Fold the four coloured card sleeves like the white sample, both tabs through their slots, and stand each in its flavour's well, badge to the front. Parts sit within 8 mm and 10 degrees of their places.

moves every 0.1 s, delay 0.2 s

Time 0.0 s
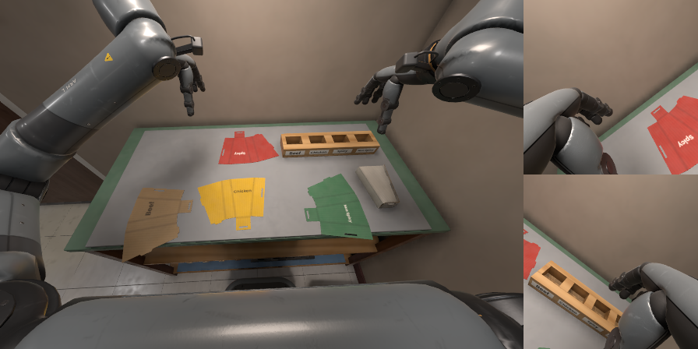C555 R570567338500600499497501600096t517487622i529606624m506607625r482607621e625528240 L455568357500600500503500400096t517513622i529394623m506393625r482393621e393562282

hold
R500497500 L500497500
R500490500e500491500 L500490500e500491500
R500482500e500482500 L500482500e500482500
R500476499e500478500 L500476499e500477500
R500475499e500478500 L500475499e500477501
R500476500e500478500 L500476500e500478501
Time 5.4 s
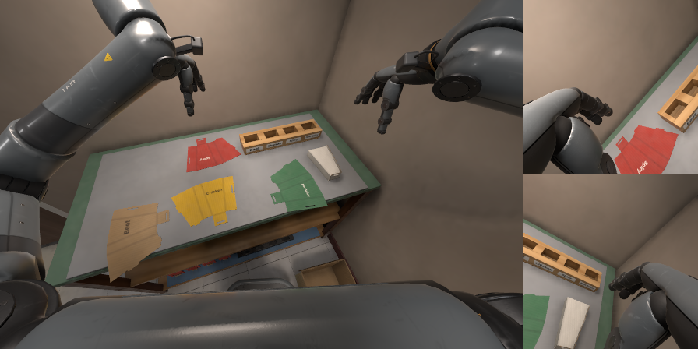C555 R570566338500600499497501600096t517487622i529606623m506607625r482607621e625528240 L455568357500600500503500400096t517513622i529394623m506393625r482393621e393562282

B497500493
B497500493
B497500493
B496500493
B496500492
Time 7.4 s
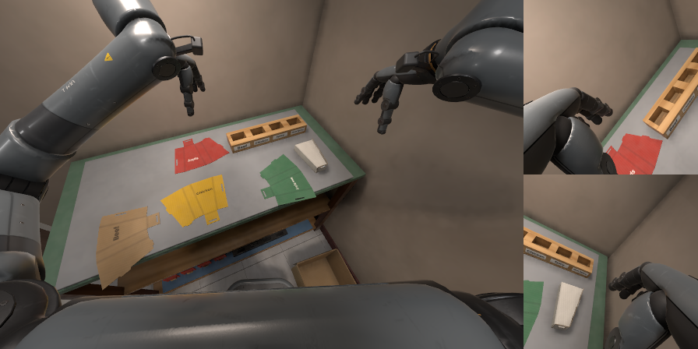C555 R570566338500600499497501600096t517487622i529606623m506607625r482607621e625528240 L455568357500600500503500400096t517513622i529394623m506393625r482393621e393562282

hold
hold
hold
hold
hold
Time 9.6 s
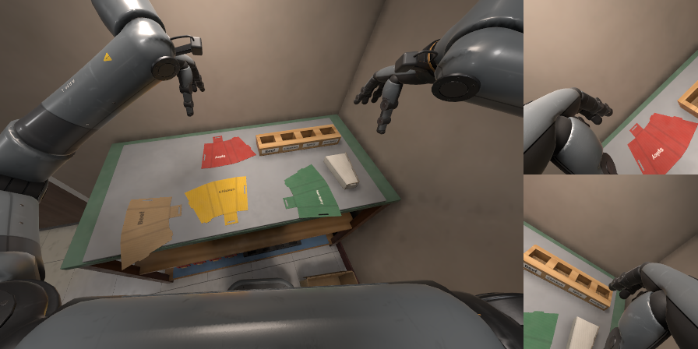C555 R570567338500600499497501600096t517487622i529606623m506607625r482607621e625527239 L455568357501600499503499400096t517513622i529394623m506393625r482393621e394562280

R503500498 B500500498
L501500500 B501500500
B502500504
R499500501 B502500507
B502500509
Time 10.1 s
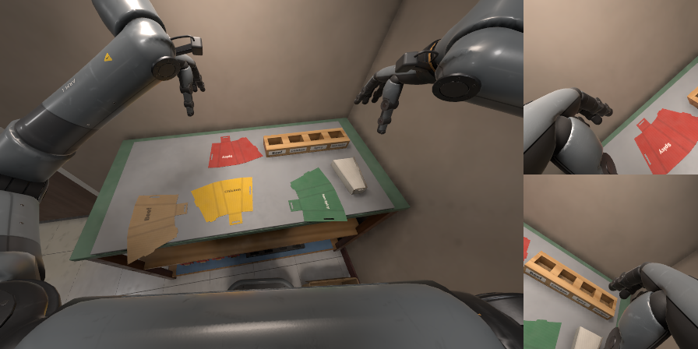C555 R570566338500600499497501600096t517487622i529606623m506607625r482607621e624528240 L455568357500600500503500400096t517513622i529394623m506393625r482393621e393562282

B502500509
B502500510
B503500511
B503500512
B504500512
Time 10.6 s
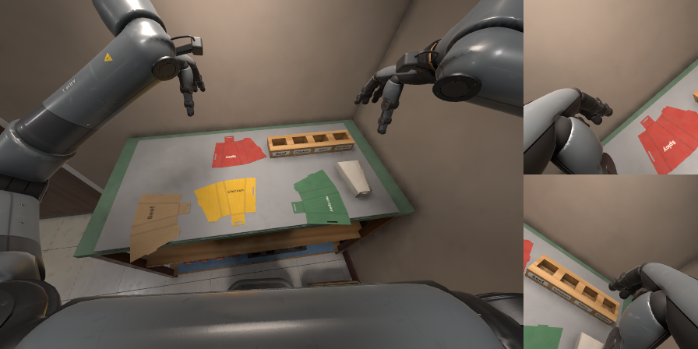C555 R570566338500600499497501600096t517487622i529606623m506607625r482607621e624528240 L455568357500600500503500400096t517513622i529394623m506393625r482393621e393562282

B504500513
B504500514
B504500515
B504500516
B505500516
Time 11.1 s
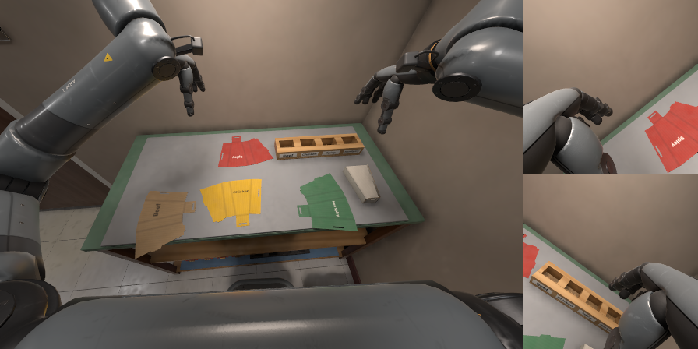C555 R570566338500600499497501600096t517487622i529606623m506607625r482607621e625528240 L455568357500600500503500400096t517513622i529394623m506393625r482393621e393562282

B505500517
B505500517
B505500517
B505500517
B505500518
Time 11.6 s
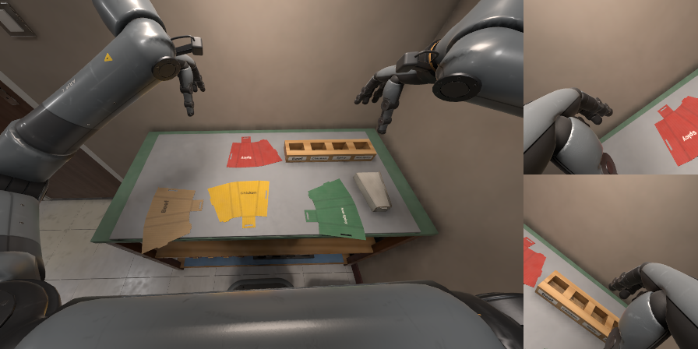C555 R570566338500600499497501600096t517487622i529606623m506607625r482607621e625528240 L455568357500600500503500400096t517513622i529394623m506393625r482393621e393562281

B505500519
B505500518
B505500518
B505500517
B505500517
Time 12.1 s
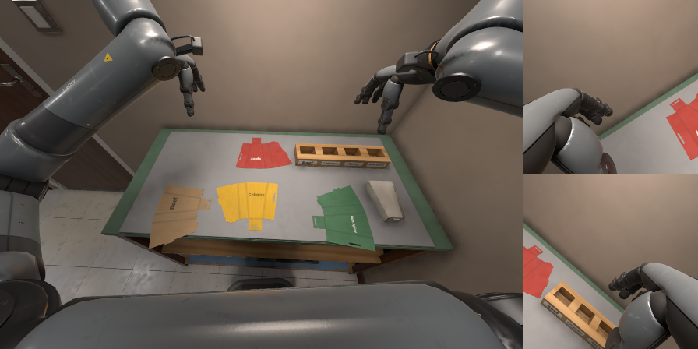C555 R570566338500600499497501600096t517487622i529606623m506607625r482607621e624528241 L455568357500600500503500400096t517513622i529394623m506393625r482393621e393562281

B505500517
B505500517
B505500516
B505500515
B504500514
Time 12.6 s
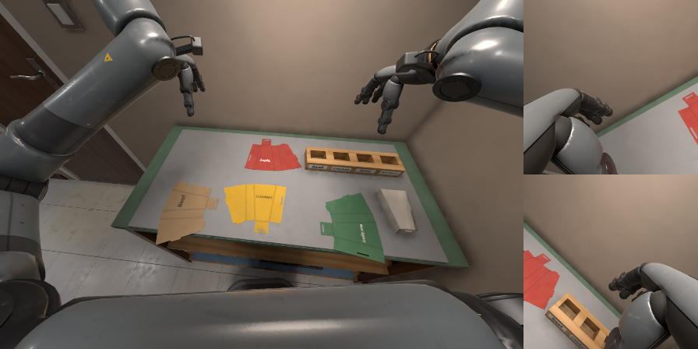C555 R570566338500600499497501600096t517487622i529606623m506607625r482607621e624528241 L455568357500600500503500400096t517513622i529394623m506393625r482393621e393562281

B504500514
B504500513
B504500512
B503500511
B502500510
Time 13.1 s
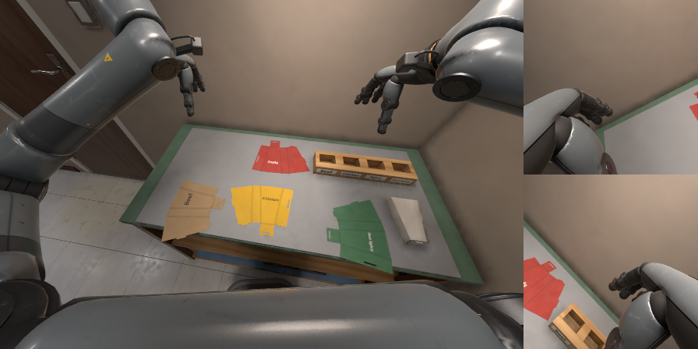C555 R570566338500600499497501600096t517487622i529606623m506607625r482607621e625528240 L455568357500600500503500400096t517513622i529394623m506393625r482393621e393562282

B502500508
B502500507
B502500506
B502500505
B501500503
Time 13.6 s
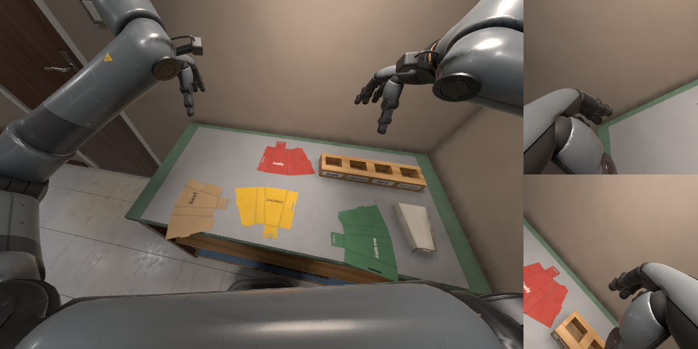C555 R570566338500600499497501600096t517487622i529606623m506607625r482607621e625528240 L455568357500600500503500400096t517513622i529394623m506393625r482393621e393562282

B499500496
B496501486
B495502481
hold
hold
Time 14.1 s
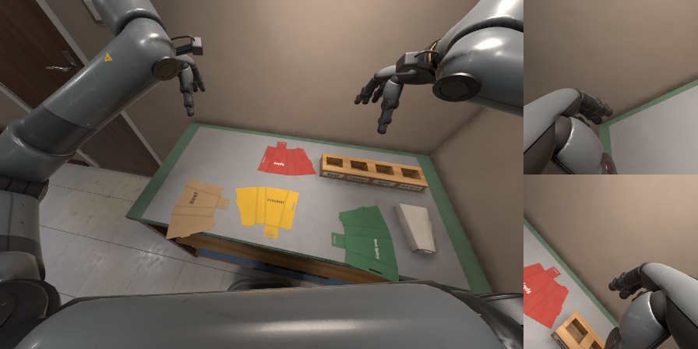C555 R570566338500600499497501600096t517487622i529606623m506607625r482607621e625528240 L455568357500600500503500400096t517513622i529394623m506393625r482393621e393562281

hold
hold
hold
hold
hold
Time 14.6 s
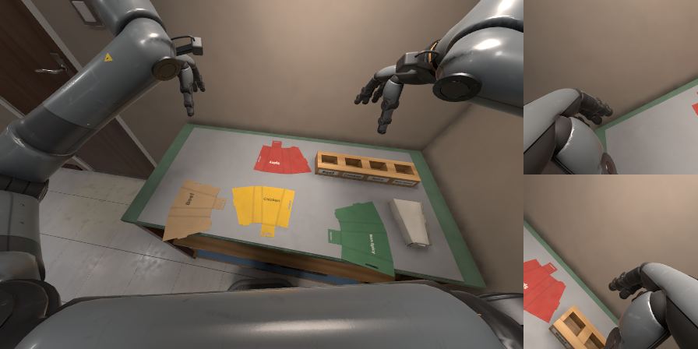C555 R570566338500600499497501600096t517487622i529606623m506607625r482607621e625528239 L455568357500600500503500400096t517513622i529394623m506393625r482393621e393562281

hold
hold
B500500500
hold
hold
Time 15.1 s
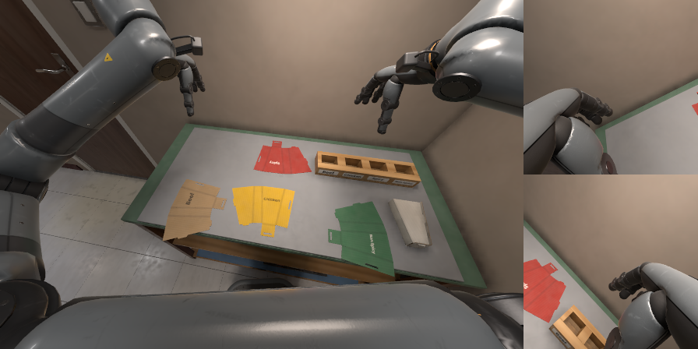C555 R570566338500600499497501600096t517487622i529606623m506607625r482607621e625528240 L455568357500600500503500400096t517513622i529394623m506393625r482393621e393562282

hold
hold
hold
B499500498
B498500494
B498500491
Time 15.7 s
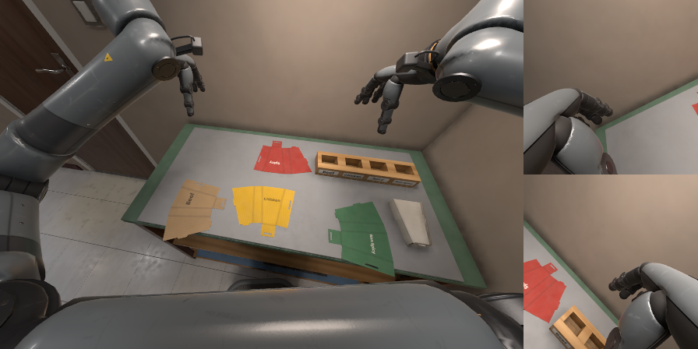C555 R570566338500600499497501600096t517487622i529606623m506607625r482607621e625528240 L455568357500600500503500400096t517513622i529394623m506393625r482393621e393562282

B498500491
B500500501
R499500501 L499502500499501500500
R497500502 L496508498498503500500
L495516496496507501500e498510495
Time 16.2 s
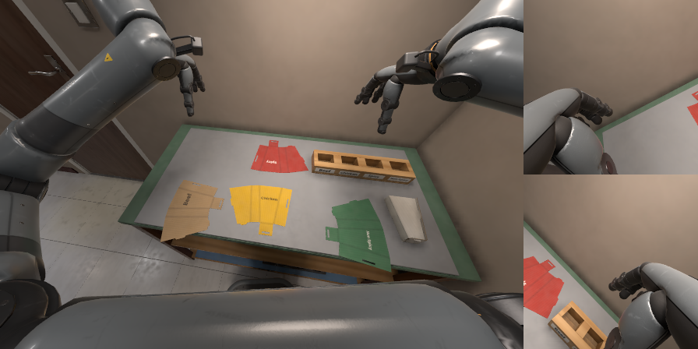C555 R570566338499600499497501600096t517487622i529606623m506607625r482607621e624528240 L455568357500600500503500400096t517513622i529394623m506393625r482393621e393562282

R500500499 L498522493494512502500e499516494
R503499498 L500529490493517501500e500521492
L497537488492520501500e499526487
R500500500 L493542485491523500500e498529483
L491546482492525498500e498531478
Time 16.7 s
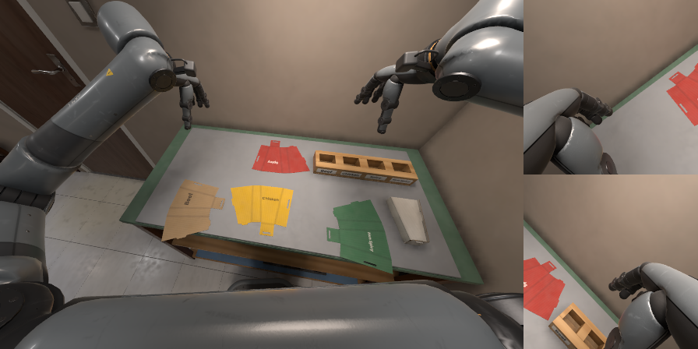C555 R570566338500600499497501600096t517487622i529606623m506607625r482607621e624528240 L454579353497599490482490402096t517513622i529394623m506393625r482393621e392568279

L490548479493527497500e498533474
L490548476495528496500e499532470
L489548474498528494500e499532465
L488547472500527492500e500530462
L486545472502525491500e501527460
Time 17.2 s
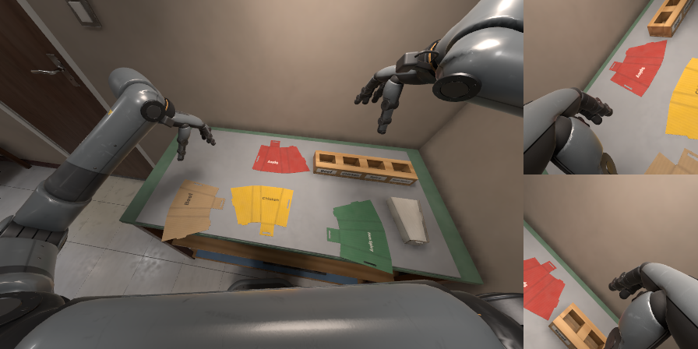C555 R570567338500600499497501600096t517487622i529606623m506607625r482607621e625528240 L449605341495598481437482424096t517513622i529394623m506393625r482393621e391585266

L485543472505523490500e502523458
L486539472507520491500e503520458
L486534473508517492500e504516460
L487530475508514493500e504512463
L488526478508511493500e504508466
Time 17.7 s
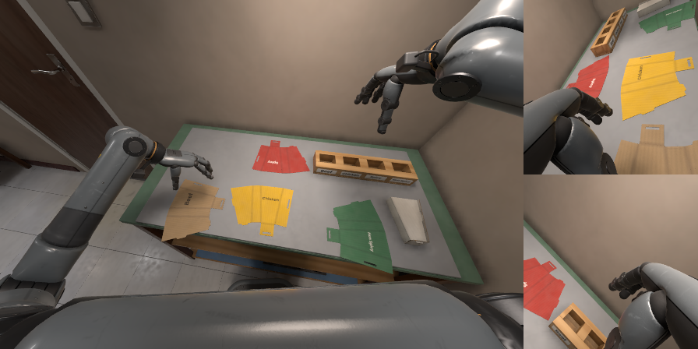C555 R570566338500600499497501600096t517487622i529606623m506607625r482607621e625528240 L442628327505599490410500456096t517513622i529394623m506393625r482393621e392599244

L489521481508508495500e504505471
L490516485507506497500e503503477
L494511489505504498500
L497506493502502498500
L498503497501501499500
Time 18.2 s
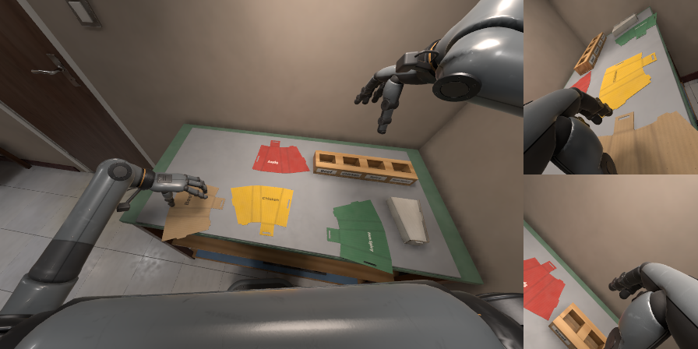C555 R570566338500600499497501600096t517487622i529606623m506607625r482607621e625528240 L436639317514599503405514473096t517513622i529394623m506393625r482393621e394603227

hold
L500500500
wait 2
R501501500
R505505500
R512512499499499499500
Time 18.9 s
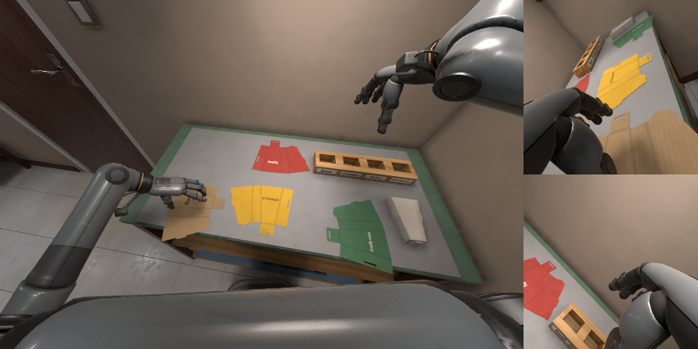C555 R570566338500600499497501600096t517487622i529606623m506607625r482607621e625528240 L435640315515599504405516475096t517513622i529394623m506393625r482393621e394603224

R518520498498499498500
R522528497497498498500e507522493
R523536495496497498500e508529492
R521544493496495498500e507533491
R518552490495493498500e505537491
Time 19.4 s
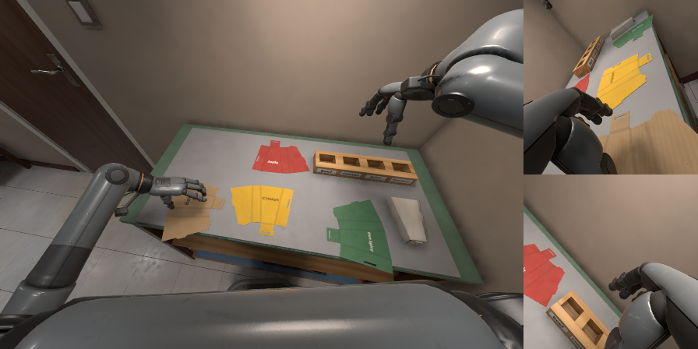C555 R579577337502600496494504600096t517487622i529606623m506607625r482607621e627534238 L435640315515599504405516475096t517513622i529394623m506393625r482393621e394603224

R511558487494491498500e504543493
R501564484493488499500e500548495
R488567482494485500500e496552495
R475567479494482501500e492553496
R461564477495479502500e488553498
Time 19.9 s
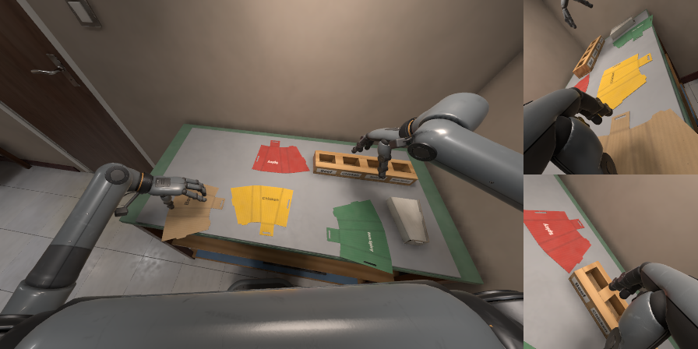C555 R584608330506599486477515596096t517487622i529606623m506607625r482607621e629556233 L435640315515599504405516475096t517513622i529394623m506393625r482393621e394604224

R448559475497477503500e483552501
R438551474499475504500e479550502
R431543473500474504500e475547504
R428532473502474505500e473542506
R426523472503474506500e473538506
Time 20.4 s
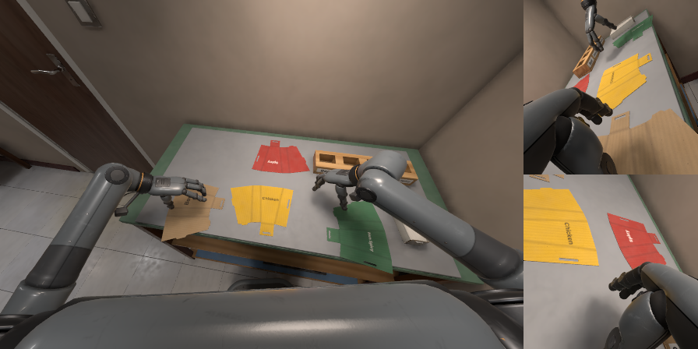C555 R558640316509598483439519577096t517487622i529606623m506607625r482607621e621584233 L435640315515599504405516475096t517513622i529394623m506393625r482393621e394603224

R430514473505475506500e473533507
R437507475505478506500e475527506
R445502477505481506500e477521505
R454499480505484505500e480516504
R465497484505488504500e485512503
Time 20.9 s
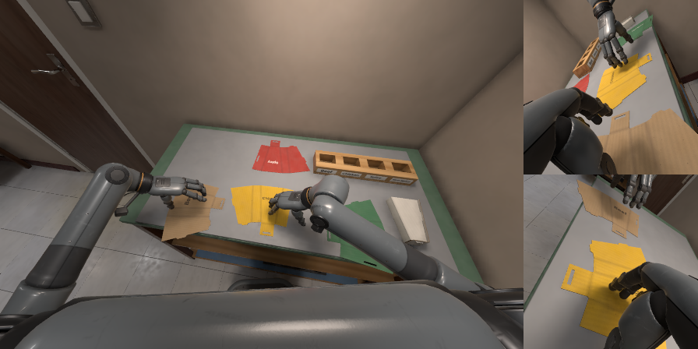C555 R521649303505600493410507542096t517487622i529606623m506607625r482607621e607604237 L435640315515599504405516475096t517513622i529394623m506393625r482393621e395603224

R477497489503492503500e491508502
R489498495501496502500
hold
hold
R501500500
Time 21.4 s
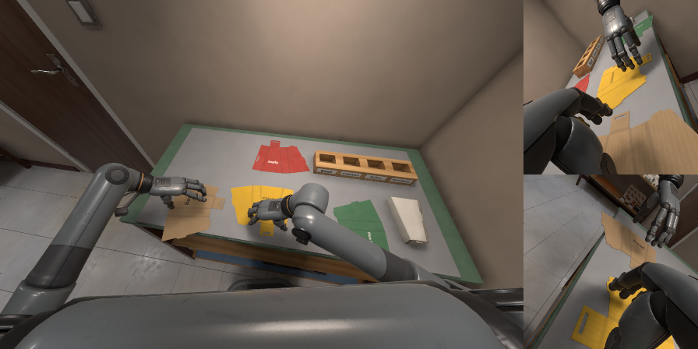C555 R506648297500600500404500527096t517487622i529606623m506607625r482607621e600610239 L435640315515599504405516475096t517513622i529394623m506393625r482393621e395603224

hold
hold
Rm500487500r500495501
Rm500461491r502473499
Ri500499500m500444469r505441478
Rm500455455r504443453
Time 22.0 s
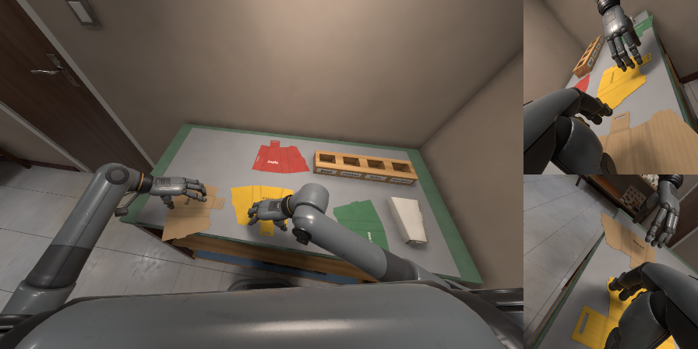C555 R507648297500600500404500527093t517487622i529606623m506589623r483596622e600609239 L435640315515599504405516475096t517513622i529394623m506393625r482393621e394603224

Rm500479462r502468450
hold
Rm500499494r500499492
Rr500500497
R500501500t500504501i499491501
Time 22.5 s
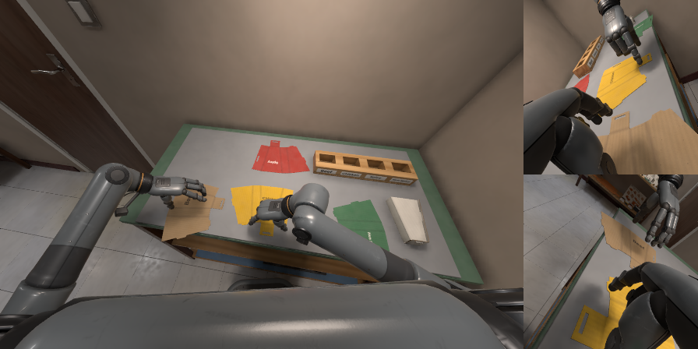C555 R507648297500600500404500527071t517487622i529605624m506544576r487540569e600609239 L435640315515599504405516475096t517513622i529394623m506393625r482393621e394603224

R500503500t500510502i499485502
R500505499t500510502i499485497
R500506499t500511500i499487491
R500507500t500511495i500495494
R499507500t500510491i500498495
R499507500t500508497i500495498m500500499r500500499
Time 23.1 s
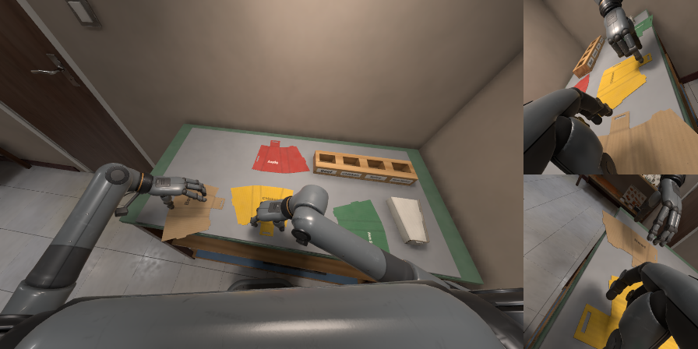C555 R507650297500600500404500527049t517499624i527585621m506544575r487540567e600610238 L435640315515599504405516475096t517513622i529394623m506393625r482393621e394603224

R500506500t500497503i500499499m500500499
R501506500t500499500i500501500m500499500
R500506499t500502498i500499500m500500501
R500506499t500511497i499492499m500500498r500500498
R500505500t500501496i500501500m500501500r500500501
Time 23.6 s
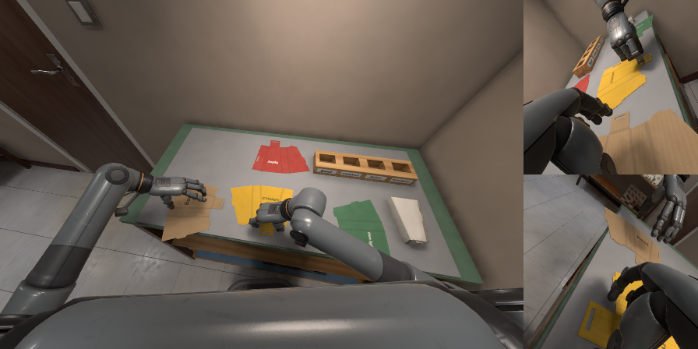C555 R507653297500600500404500527039t517507620i527582616m506543575r487540566e599610237 L435640315515599504405516475096t517513622i529394623m506393625r482393621e394603224

R500505501t500502500i500499500m500500499r500500501
R500505501t500507500i500496499m500500497r500500498
R500505500t500499498i500503500m500500501r500500501
R500507500r500500501
R500507500t500498497
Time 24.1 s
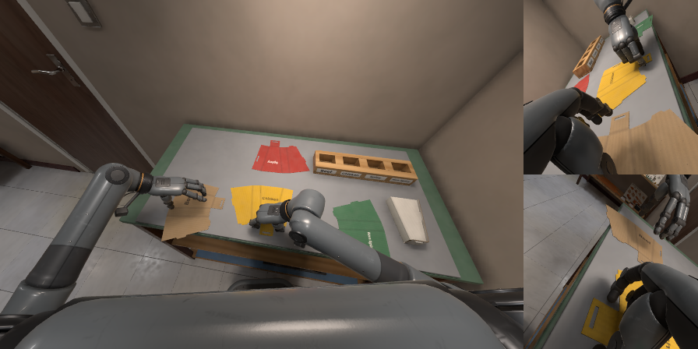C555 R506655297500600500404500527034t517510617i527578616m506544573r487540566e599610238 L435640316515599504405516475096t517513622i529394623m506393625r482393621e394604224

Rt500499499
R501505500i500504501
Ri500505501
R501505500500500499500t500500501
Rt500503498i500502498
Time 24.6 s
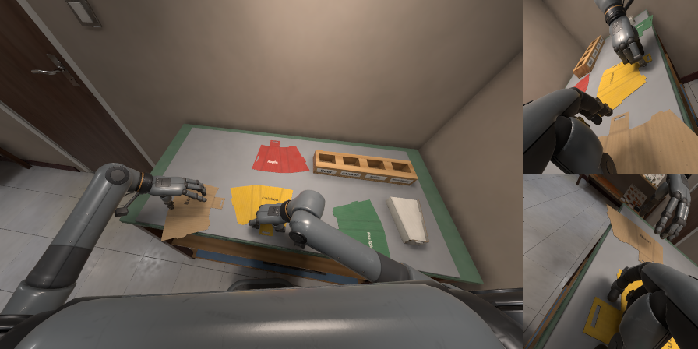C555 R506656297499600500404499527036t517509613i527580615m506544575r487540567e599610237 L435640316515599504405516475096t517513622i529394623m506393625r482393621e394604224

R501506500t500506495i500497494
R500508500t500506495
Rt500505497i499494497
Rt500505499i499495499
Rt500505500
Rt500505500i499495500
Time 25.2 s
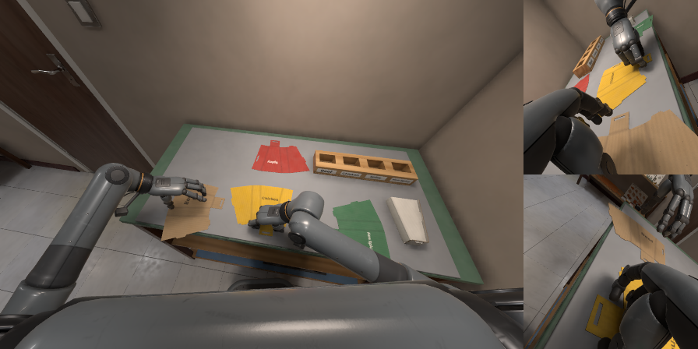C555 R506657297500600500404500527029t517516608i527578609m506544575r487540567e599610237 L435640315515599504405516475096t517513622i529394623m506393625r482393621e395603224

Rt500501500i500500501
R501502500i500497499m500500499r500500499
Rt501502499i500496499m500500497r500500497
hold
Rt501504499i500496499m500500497r500500497
Rm500500497r500500497 Lt514491503i501494498m500498500
Rm500500497r500500497 Lt545465499i502485493m500487497r499494498
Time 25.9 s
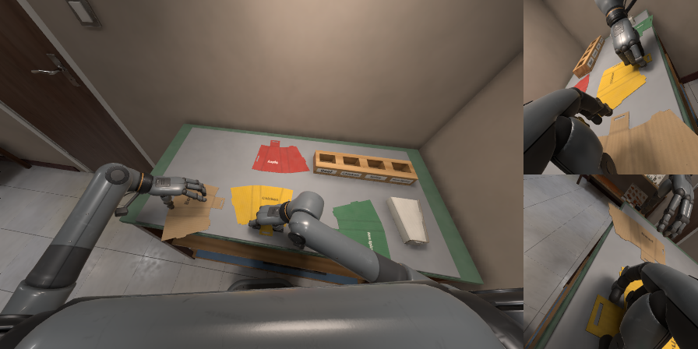C555 R506657297500600500404500527025t517518607i527575609m506544572r487540564e599610237 L435640315515599504405516475096t517513622i529394623m506393625r482393621e395603224

Lt559435482i503471481m500473492r498484493
Rm500500497r500500497 Lt540415462i503471478m500464483r497470483
Lt501420454i503477479m500470481
Lt481448470i501489489m500486489r499487490
Rm500500498r500501499 Lt481477488i501495494m500493493r499493493
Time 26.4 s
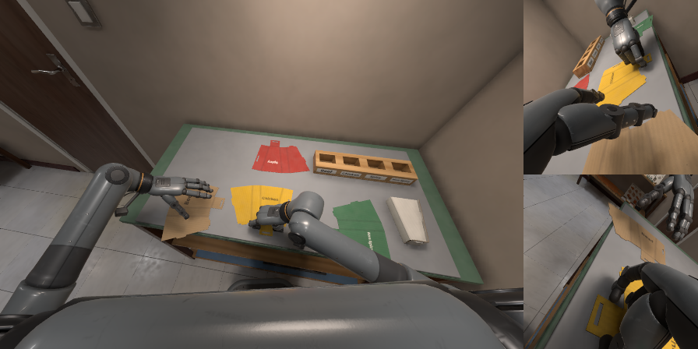C555 R506657297500600500404500527025t517518607i527575609m506544568r487540559e599610237 L435640315515599504405516475057t583435596i532366606m506359612r480368609e395603224

Lt490493497i500498497r499494493
R501501500 Lt494496498i500499499
R501498500498500500500 Lt495497499i500499499m500499499r500497497
R501494500496499500500
R502493502497497500500 Lt499500500i500499498
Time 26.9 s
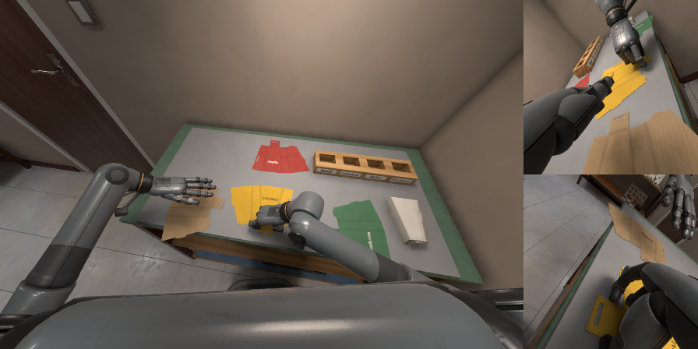C555 R506657297500600500404500527025t517518607i527575609m506544565r487541558e599610237 L435640315515599504405516475028t560398574i533359599m506347602r478357598e395603224

R504494505498494500500 Lt499500500
R507497507498489500500 Li500499499
R509499509499484500500 Li500499499
R512500512500480500500
R513500515500477500500 Li500499498
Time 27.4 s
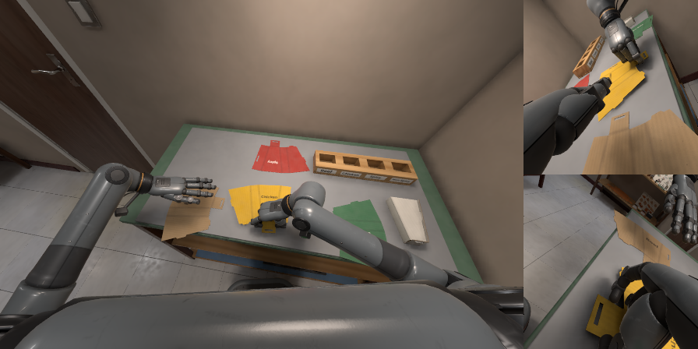C555 R509655299500600495401501514025t517518607i527575609m506544565r487541558e601608243 L435640315515599504405516475027t558397574i533359599m506347601r478355597e394603224

R514500516500474500500
R516499517500473500500e497489531 Li500499499
R516499517499473500500e493491529 Li500499499
R515499516499472500500
R514500517500472500500 Li500499498
